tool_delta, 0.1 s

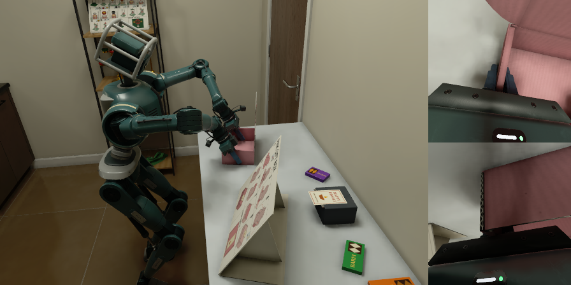R 72 802 1256, 51 85 -8, 14 1 99, 10. L 105 803 1475, 51 86 0, -13 7 -99, 14. Base. Camera 826, -2 49 87, 100 5 0

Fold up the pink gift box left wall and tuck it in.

R506499510502498500499 L499501506501501500499 B500500500
